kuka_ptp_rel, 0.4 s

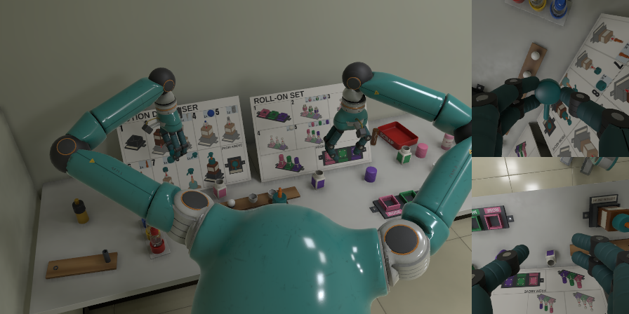R joints 131 61 -70 106 -63 101 141, 425 -100 287, 1 0 -100, -45 90 -1, 48, tips 0 -33 145, 12 32 146, -12 32 146. L joints 103 112 -56 116 116 -101 -91, 376 392 249, 1 -1 -100, 59 80 0, 20, tips 0 18 146, 12 -20 147, -12 -18 146. Torso joints 405. Base. Camera -582 -69 1058, 75 21 -63, 25 -97 -3

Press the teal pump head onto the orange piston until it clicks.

R: PTP_REL {A1 0.10, A2 0.03, A3 0.05, A4 0.00, A5 0.05, A6 0.06, A7 0.03}
R: GRIP(48.5)
L: PTP_REL {A1 6.56, A2 -13.48, A3 1.09, A4 6.85, A5 2.18, A6 -1.22, A7 -10.30}
L: GRIP(5.2)
L: SET_thumb({thumb_x 0.0, thumb_y 2.7, thumb_z 0.9})
L: SET_index({index_x 0.0, index_y -2.1, index_z 1.0})
L: SET_middle({middle_x 0.0, middle_y -2.3, middle_z 0.2})
